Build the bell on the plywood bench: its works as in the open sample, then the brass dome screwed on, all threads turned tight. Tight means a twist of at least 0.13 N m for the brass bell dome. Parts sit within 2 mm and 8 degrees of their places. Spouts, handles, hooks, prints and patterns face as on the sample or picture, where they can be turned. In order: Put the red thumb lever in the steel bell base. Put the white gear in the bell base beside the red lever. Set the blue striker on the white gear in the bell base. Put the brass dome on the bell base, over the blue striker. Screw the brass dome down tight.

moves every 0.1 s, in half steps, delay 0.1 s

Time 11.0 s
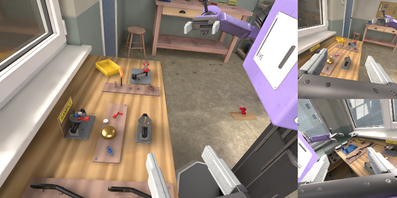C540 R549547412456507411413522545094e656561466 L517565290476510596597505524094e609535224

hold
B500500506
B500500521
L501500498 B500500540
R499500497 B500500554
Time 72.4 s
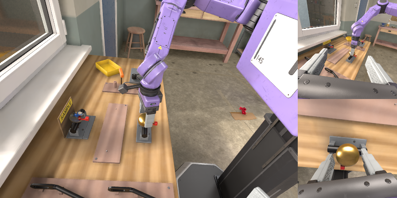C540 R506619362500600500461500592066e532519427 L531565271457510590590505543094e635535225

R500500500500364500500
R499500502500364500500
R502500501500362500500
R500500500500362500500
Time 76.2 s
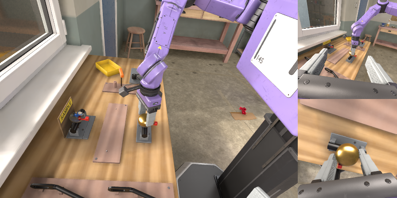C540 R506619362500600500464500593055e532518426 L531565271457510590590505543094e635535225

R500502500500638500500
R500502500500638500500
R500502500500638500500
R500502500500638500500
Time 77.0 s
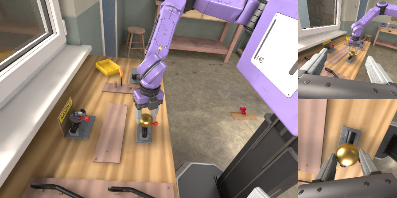C540 R506619362500600500593500536055e532522429 L531565271457510590590505543094e635535225

R500502500500574500500
R500502500500552500500
R500504500500528500500
hold
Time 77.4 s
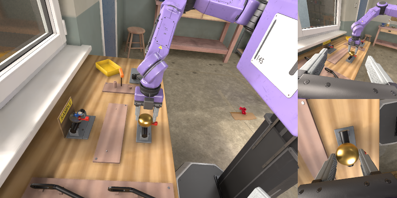C540 R506619362500600500600500499054e532522429 L531565271457510590590505543094e635535225

hold
hold
R500500500500500500500
hold
hold
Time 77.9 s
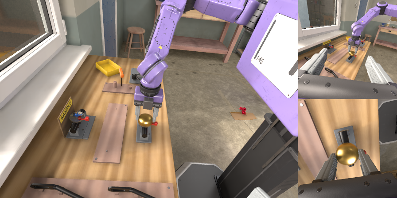C540 R506619361500600500600500496053e532522429 L531565271457510590590505543094e635535225

hold
R500500500500500500517
hold
hold
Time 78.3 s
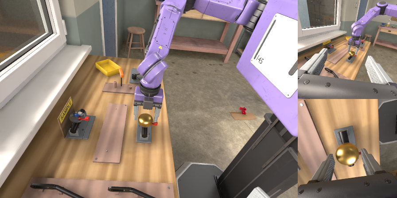C540 R506619361500600500600500497070e532522430 L531565271457510590590505543094e635535225

hold
R500498500500500500505
R500484500500502500500
R499464502500502500504
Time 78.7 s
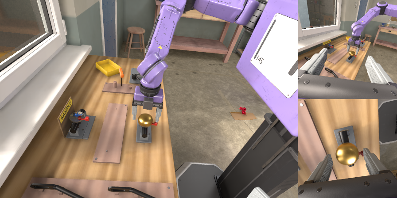C540 R506619361500600500600500496075e532522429 L531565271457510590590505543094e635535225

R499438502498502503500
R500420500496502507500
R497408498491500516500
R495406497487500523500
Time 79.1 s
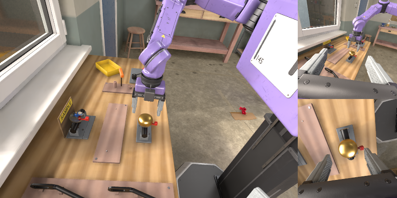C540 R506608361497600499600503495079e534517432 L531565271457510590590505543094e635535225

R494418499486500524500
R495434497487500523500
R497460498
R497480498496500507500
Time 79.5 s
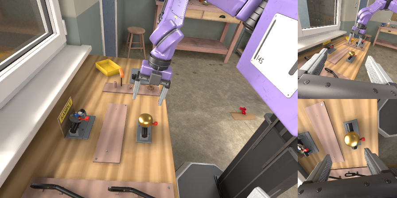C540 R505595361483598491599516495079e538509439 L531565271457510590590505543094e635535225

R498494499
hold
hold
hold
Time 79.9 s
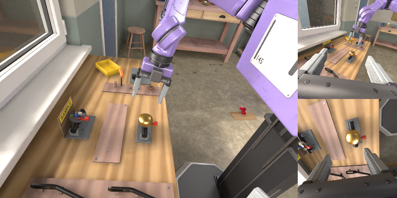C540 R505593361482598490598518494079e539508441 L531565271457510590590505543094e635535225

hold
hold
hold
hold
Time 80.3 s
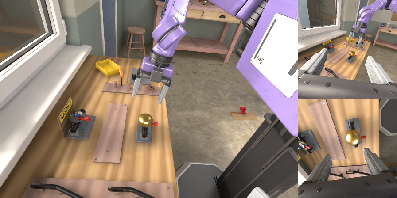C540 R505593361482598490598518494079e539508441 L531565271457510590590505543094e635535225

hold
hold
hold
hold
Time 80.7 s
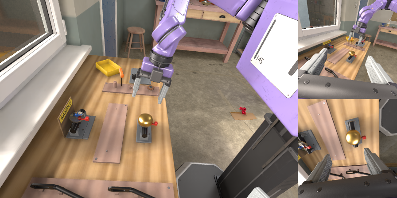C540 R505593361482598490598518494079e539508441 L531565271457510590590505543094e635535225

done
